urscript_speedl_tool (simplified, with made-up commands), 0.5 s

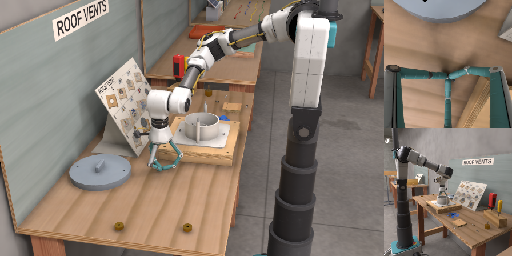R -110 870 1408, 0 100 0, 42 0 91, 5, tips 0 -9 167, 8 5 167, -8 4 167. Base. Camera 850, 0 43 90, 100 0 0

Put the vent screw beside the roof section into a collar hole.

speedl(in_tool([0.000, 0.000, 0.000, 0.00, 0.00, 0.00]), a=5)
rq_move(234)
set_thumb([0.000, -0.011, 0.001])
set_index([0.005, 0.003, 0.000])
set_middle([-0.006, 0.002, 0.000])
set_base([0.000, 0.000, 0.000])
